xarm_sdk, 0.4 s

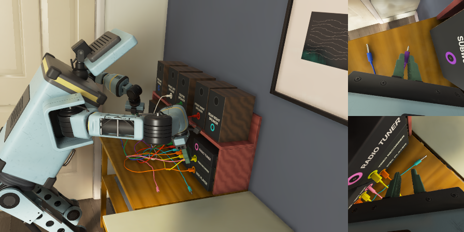R 561 -274 892, 30 -22 -93, -59 -81 -1, 25. L 519 387 843, 18 32 -93, 87 -49 0, 10. Base. Camera -69 -1401 1537, 41 85 -33, 91 -40 9
right.set_servo_cartesian([561.4, -274.0, 891.6, -179.7, -21.7, -36.5])
right.set_gripper_position(195)
left.set_servo_cartesian([519.1, 387.3, 842.5, -180.0, -21.5, 61.0])
left.set_gripper_position(74)
base.move(0.0, 0.0, 0.0)

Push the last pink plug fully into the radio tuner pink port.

right.set_servo_cartesian([526.8, -280.1, 880.8, -179.6, -21.7, -54.4])
left.set_servo_cartesian([537.3, 372.5, 853.7, -180.3, -21.5, 47.0])
left.set_gripper_position(0)
base.move(0.1, 0.0, 0.0)
